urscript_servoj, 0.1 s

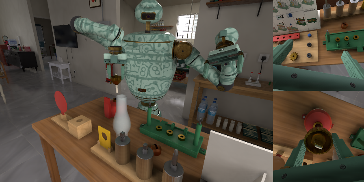R joints 126 22 -105 111 -96 92 -143, 413 -50 1013, 0 0 -100, -34 94 0, 58. L joints 7 51 54 142 120 -129 -145, 383 426 1084, 76 -5 -64, -36 -86 -36, 110. Torso joints 269. Base. Camera 1016 337 1196, -86 -38 -35, -41 91 2
servoj([2.2063, 0.3771, -1.8269, 1.9448, -1.6808, 1.6115, -2.5005]) # right
rq_move(120) # right
servoj([0.1223, 0.8886, 0.9364, 2.4870, 2.1021, -2.2506, -2.5334]) # left
rq_move(0) # left
set_torso([0.269])
set_base([0.000, 0.000, 0.0000])

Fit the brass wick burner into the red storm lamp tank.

servoj([2.1375, 0.3704, -1.8702, 1.9494, -1.7404, 1.5477, -2.4594]) # right
rq_move(143) # right
servoj([0.1218, 0.8885, 0.9376, 2.4873, 2.1030, -2.2508, -2.5333]) # left
set_base([0.000, 0.000, 0.0006])
